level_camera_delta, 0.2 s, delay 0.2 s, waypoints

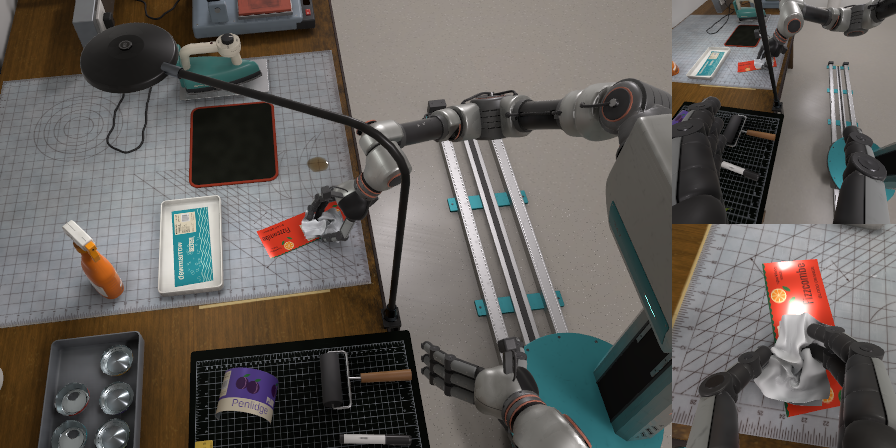R -49 1252 841, -60 79 -13, -34 -10 94, 39, tips 0 -23 147, 23 33 148, 0 33 148, -23 89 137. L 199 987 421, -26 56 79, 96 12 24, 126, tips 0 76 145, 23 -74 147, 0 -74 147, -23 -74 147. Camera 1281, -2 83 56, 100 2 0

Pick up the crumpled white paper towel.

R500499500499499501461t500525492i500473497m500469489r500511494
